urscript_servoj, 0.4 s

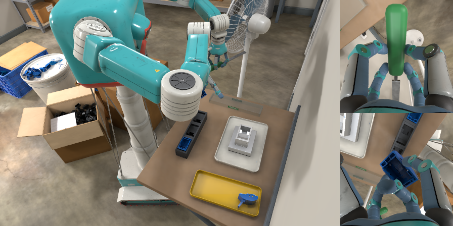R joints 66 54 -66 127 -98 97 129, 342 -208 238, -2 -11 -99, -70 71 -7, 71, tips 0 -102 103, 22 0 125, 0 -17 79, -23 0 125. L joints 62 30 -70 89 -112 84 -126, 448 100 124, 0 -1 -100, -96 26 -1, 33, tips 0 22 122, 24 0 122, 0 -24 122, -23 0 122. Torso joints 613. Base. Camera 309 -867 813, -9 69 -72, 99 3 -10
servoj([1.1563, 0.9505, -1.1536, 2.2080, -1.7140, 1.6998, 2.2576]) # right
rq_move(111) # right
set_thumb([0.000, -0.102, 0.103]) # right
set_index([0.022, 0.000, 0.125]) # right
set_middle([0.000, -0.017, 0.079]) # right
set_ring([-0.023, 0.000, 0.125]) # right
servoj([1.0881, 0.5196, -1.2261, 1.5465, -1.9496, 1.4737, -2.2057]) # left
rq_move(188) # left
set_thumb([0.000, 0.022, 0.122]) # left
set_index([0.024, 0.000, 0.122]) # left
set_middle([0.000, -0.024, 0.122]) # left
set_ring([-0.023, 0.000, 0.122]) # left
set_torso([0.613])
set_base([0.000, 0.000, 0.0000])

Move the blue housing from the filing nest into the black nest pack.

servoj([1.0929, 1.0202, -1.1243, 2.4104, -1.7850, 1.5627, 1.8288]) # right
set_thumb([0.000, -0.101, 0.103]) # right
set_index([0.012, 0.000, 0.122]) # right
set_middle([0.000, -0.017, 0.080]) # right
set_ring([-0.012, 0.000, 0.122]) # right
rq_move(218) # left
set_thumb([0.001, -0.002, 0.108]) # left
set_index([-0.013, -0.002, 0.095]) # left
set_middle([0.005, 0.012, 0.098]) # left
set_ring([0.011, -0.003, 0.099]) # left
set_base([0.000, 0.000, -0.0001])
